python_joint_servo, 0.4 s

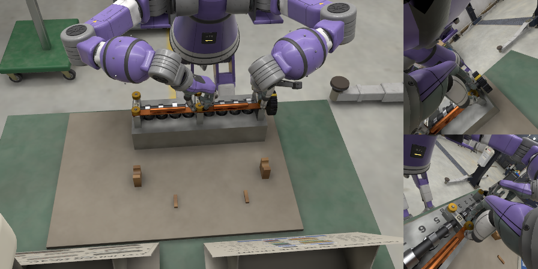R joints 117 43 -81 103 122 -77 -53, 426 -65 156, 0 -1 -100, -37 93 -1, 21, tips 15 29 124, 24 65 125, 6 65 125, -10 41 66. L joints 131 29 -101 88 132 -111 -127, 420 125 159, 0 1 -100, 99 -17 0, 16, tips 15 -28 124, 24 -58 125, 7 -61 125, -11 -43 56. Torso joints 430. Base. Camera 1261 -134 1001, -65 6 -76, 8 100 1
right.servo_j([2.040, 0.759, -1.407, 1.800, 2.126, -1.340, -0.924])
right.gripper.move(0.021)
right.move_thumb(0.015, 0.029, 0.124)
right.move_index(0.024, 0.065, 0.125)
right.move_middle(0.006, 0.065, 0.125)
right.move_ring(-0.010, 0.041, 0.066)
left.servo_j([2.289, 0.503, -1.767, 1.541, 2.300, -1.944, -2.220])
left.gripper.move(0.016)
left.move_thumb(0.015, -0.028, 0.124)
left.move_index(0.024, -0.058, 0.125)
left.move_middle(0.007, -0.061, 0.125)
left.move_ring(-0.011, -0.043, 0.056)
torso.move(0.430)
base.move(0.000, 0.000, 0.000)

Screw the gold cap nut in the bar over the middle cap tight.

right.servo_j([2.086, 0.873, -1.457, 1.969, 1.978, -1.127, -0.521])
right.gripper.move(0.004)
right.move_thumb(0.016, 0.039, 0.121)
right.move_index(0.023, 0.059, 0.124)
right.move_middle(0.006, 0.060, 0.123)
right.move_ring(-0.010, 0.041, 0.060)
left.servo_j([2.291, 0.496, -1.764, 1.543, 2.305, -1.940, -2.217])
left.gripper.move(0.001)
left.move_thumb(0.013, -0.058, 0.112)
left.move_index(0.021, -0.044, 0.120)
left.move_middle(0.005, -0.046, 0.118)
